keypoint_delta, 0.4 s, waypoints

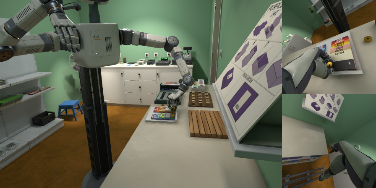R -283 35 776, 0 100 0, 64 0 -77, 96, tips 15 -12 123, 21 106 124, 4 106 125, -13 107 122, -28 104 102. L 211 505 1273, 0 100 0, 98 0 18, 17, tips 16 -30 124, 24 -62 125, 6 -63 124, -10 -43 56, -22 -41 51. Base. Camera 559, -1 29 96, 100 5 0

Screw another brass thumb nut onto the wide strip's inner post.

R500500500500500500500500500 L500500498479501476520500522t500487496i499505498m500505498r500500500l501501501 B500500500
